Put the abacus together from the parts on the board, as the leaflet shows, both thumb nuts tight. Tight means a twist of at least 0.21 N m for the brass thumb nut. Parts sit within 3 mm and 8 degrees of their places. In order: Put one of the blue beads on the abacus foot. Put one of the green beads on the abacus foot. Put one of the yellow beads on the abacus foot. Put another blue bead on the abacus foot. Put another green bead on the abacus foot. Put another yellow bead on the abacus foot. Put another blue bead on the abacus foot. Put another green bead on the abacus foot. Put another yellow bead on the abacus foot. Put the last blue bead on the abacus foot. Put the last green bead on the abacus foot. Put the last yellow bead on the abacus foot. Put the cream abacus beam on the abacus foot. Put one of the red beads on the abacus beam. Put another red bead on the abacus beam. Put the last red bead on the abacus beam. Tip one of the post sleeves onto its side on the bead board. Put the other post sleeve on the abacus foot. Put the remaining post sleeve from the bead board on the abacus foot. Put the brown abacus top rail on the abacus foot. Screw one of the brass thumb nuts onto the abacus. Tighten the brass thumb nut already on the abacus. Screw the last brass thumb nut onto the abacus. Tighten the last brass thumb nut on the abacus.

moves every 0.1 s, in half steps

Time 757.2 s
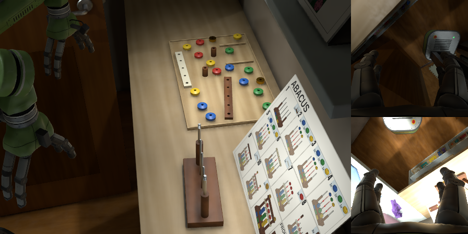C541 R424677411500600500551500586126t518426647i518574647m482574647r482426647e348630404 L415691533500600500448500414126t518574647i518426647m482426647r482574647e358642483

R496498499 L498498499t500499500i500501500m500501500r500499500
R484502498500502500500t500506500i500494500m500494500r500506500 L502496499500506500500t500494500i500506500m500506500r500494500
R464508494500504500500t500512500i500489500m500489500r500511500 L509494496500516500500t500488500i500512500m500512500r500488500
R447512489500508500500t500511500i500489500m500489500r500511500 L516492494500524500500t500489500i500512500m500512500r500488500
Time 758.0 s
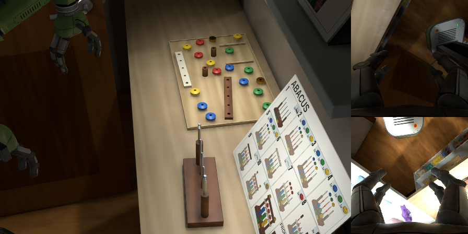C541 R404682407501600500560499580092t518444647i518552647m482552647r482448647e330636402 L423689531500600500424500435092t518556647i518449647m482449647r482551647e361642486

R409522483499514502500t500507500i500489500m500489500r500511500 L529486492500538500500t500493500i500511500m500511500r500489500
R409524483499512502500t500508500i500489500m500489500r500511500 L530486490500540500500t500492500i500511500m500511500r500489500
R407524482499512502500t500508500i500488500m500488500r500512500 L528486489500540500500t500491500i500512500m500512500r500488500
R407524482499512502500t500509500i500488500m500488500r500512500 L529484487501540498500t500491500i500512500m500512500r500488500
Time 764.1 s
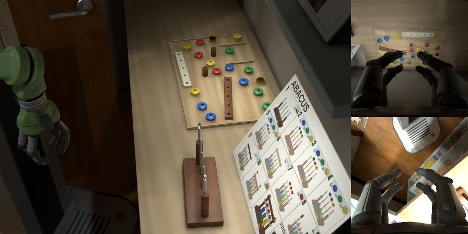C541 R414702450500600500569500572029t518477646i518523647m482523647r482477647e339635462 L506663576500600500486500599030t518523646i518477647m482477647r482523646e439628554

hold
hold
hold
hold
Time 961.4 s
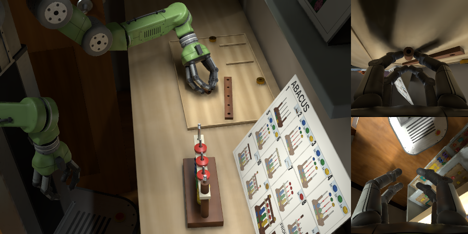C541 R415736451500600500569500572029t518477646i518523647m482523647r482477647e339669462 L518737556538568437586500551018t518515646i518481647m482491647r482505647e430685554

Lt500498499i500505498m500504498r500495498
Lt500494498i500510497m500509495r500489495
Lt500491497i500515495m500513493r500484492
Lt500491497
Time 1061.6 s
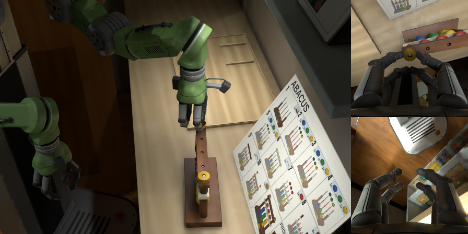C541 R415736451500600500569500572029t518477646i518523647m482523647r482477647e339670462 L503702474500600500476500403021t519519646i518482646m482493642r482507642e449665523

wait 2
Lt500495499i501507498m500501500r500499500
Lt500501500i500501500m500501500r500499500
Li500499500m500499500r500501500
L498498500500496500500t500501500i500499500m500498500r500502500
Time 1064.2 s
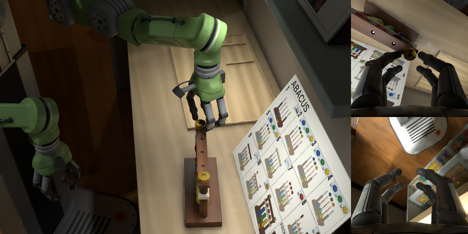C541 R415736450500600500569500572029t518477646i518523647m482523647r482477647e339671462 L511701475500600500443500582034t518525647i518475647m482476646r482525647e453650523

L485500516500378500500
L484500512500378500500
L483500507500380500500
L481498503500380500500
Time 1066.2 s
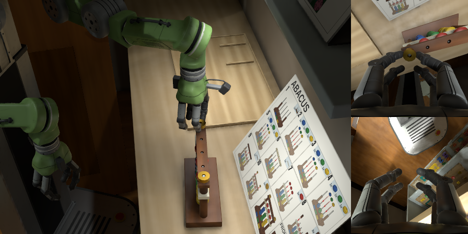C541 R415736450500600500569500572029t518477646i518523647m482523647r482477647e339670462 L503702474500600500470500405024t518520647i518480647m482482646r482518646e447652525

Re500498500 L501498504500528500500t500491497i500514495m500511496r500489496e502516500
L503498509498560500500t500489495i500517493m500514494r500485494
L508498513498590500500m500510496r500490496
L512498514500610500500t500488496i500519494m500507498r500493498
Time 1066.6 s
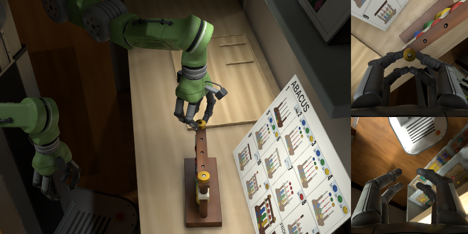C541 R415736451500600500569500572029t518477646i518523647m482523647r482477647e339670462 L504702476500600500429500429021t518518646i518482646m482493642r482506642e447656525

L515498510500620500500i500518494
L517498507500622500500
Re500498500 L518498503500622500500e515524492
L518498499500624498500e515516492
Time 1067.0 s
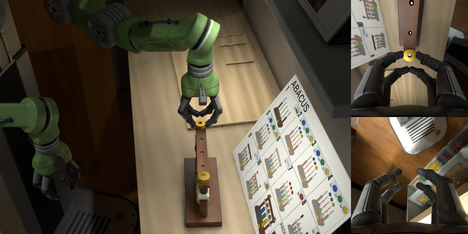C541 R415736451500600500569500572029t518477646i518523647m482523647r482477647e339670462 L508702477500600500400500509021t518518647i518482647m482493643r482506643e450659524

L517500495498624500500i500516494m500503499r500497498
L515500492500622500500t500489496i500515495m500502499e513500492
Re500506500 L512498488500622500500i500514495r500498499e507496493
Re500504500 L508498485500622500500m500501499r500499499e512502488
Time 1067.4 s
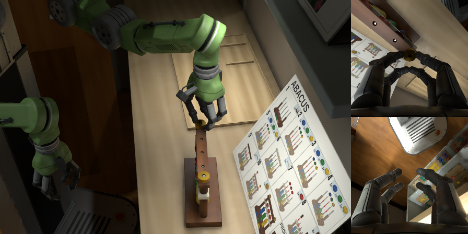C541 R415736450500600500569500572029t518477646i518523647m482523647r482477647e339670462 L511702475500600500444500583021t518518647i518482647m482493643r482506643e453660522

L506500485500624500500t500490496e512504488
L503500482498624500500
L497498481498622500500t500488496i500516494m500503499r500497499e504502490
L495498483500622500500t500487495m500504498r500495498e501500492
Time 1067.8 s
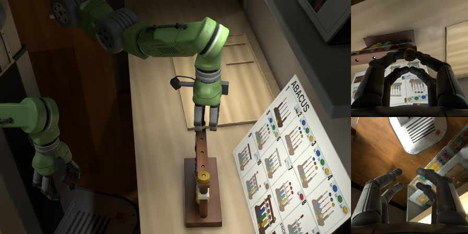C541 R415736450500600500569500572029t518477646i518523647m482523647r482477647e339670462 L512702471500600500528500596021t518519647i518482647m482493642r482507642e455661520

L490500484500622498500i500517493e499502492
L486500486500622498500m500504498e495502495
L483498489500622500500e492500499
L483498493500622500500e491498503
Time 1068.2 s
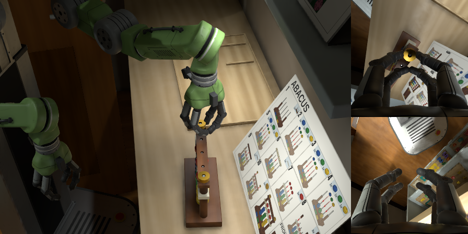C541 R415736450500600500569500572029t518477646i518523647m482523647r482477647e339670462 L509702469500600500592500540021t518518647i518482647m482493642r482506642e455661518

L480500497500622500500e489500504
L480498501500624500500e487500506
Re500506500 L481498505500624500500e487500508
L482498509500622500500e486500512
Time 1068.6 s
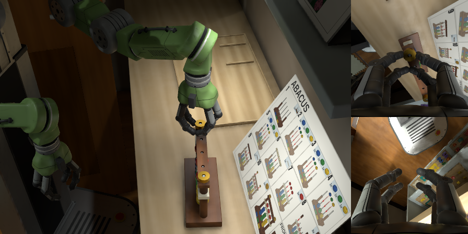C541 R415736450500600500569500572029t518477646i518523647m482523647r482477647e339670462 L506702469500600500589500455021t518518646i518482647m482493642r482506642e452661519

L484498514500622500500e488504512
L488498514500622500500e490504513
L491500517500622500500
L493500519500620500500
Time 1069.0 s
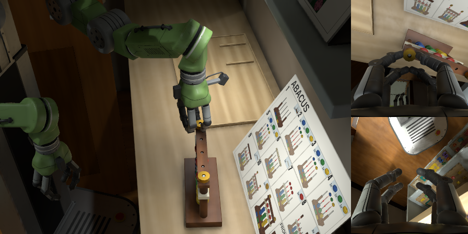C541 R415736450500600500569500572029t518477646i518523647m482523647r482477647e339670462 L503702472500600500522500403021t518518646i518481647m482493642r482506642e450662522

L497498518500604500500
L500498514500580500500
L501498508500546500500
hold
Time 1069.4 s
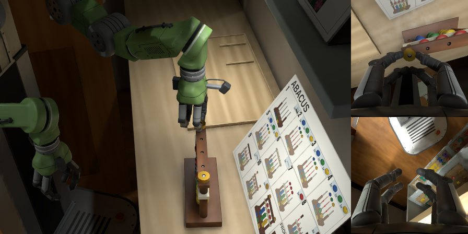C541 R415736450500600500569500572029t518477646i518523647m482523647r482477647e339670462 L503702474500600500474500403021t518518646i518481647m482493642r482506642e449666523

hold
L500498500500500500500
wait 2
Lt500491497i500514496m500503499r500497499
Lt500497499i500505499m500501500r500499500
L498496502t500501500i500499500m500499500r500501500
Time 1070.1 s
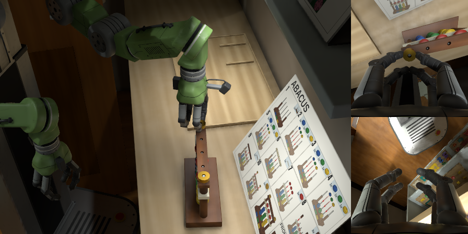C541 R415736450500600500569500572029t518477646i518523647m482523647r482477647e339670462 L503702474500600500474500403022t518518647i518481647m482493642r482506643e450666523

L498496502500496500500t500501500m500499500r500501500
L499498496500470500500t500502500i500498500m500498500r500502500
L499496492500440500500t500502500m500497500r500503500
L500496488500410500500t500505500i500495500m500491501r500508501
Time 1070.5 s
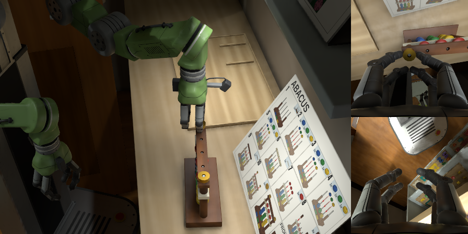C541 R415736450500600500569500572029t518477646i518523647m482523647r482477647e339670462 L503702473500600500495500400026t518521647i518478647m482491642r482508643e450664522

L502496486500392500500t500503500m500489503r500512503
L504496485500382500500t500502500i500498499m500489503r500512503
L508498485500378500500m500492503r500509503e508478489
L512500488500378500500m500495502
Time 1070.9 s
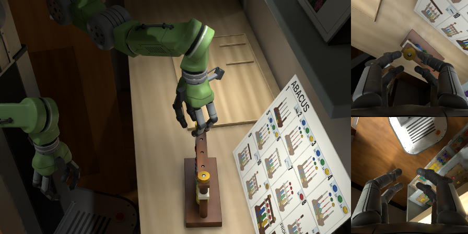C541 R415736450500600500569500572029t518477646i518523647m482523647r482477647e339670462 L504701470500600500570500428033t518524647i518476647m482479646r482521646e451659521

L515500492500378500500m500497501r500503501
L517498497500378500500m500498500r500502500
L516498501500378500500
L518498503500378498500
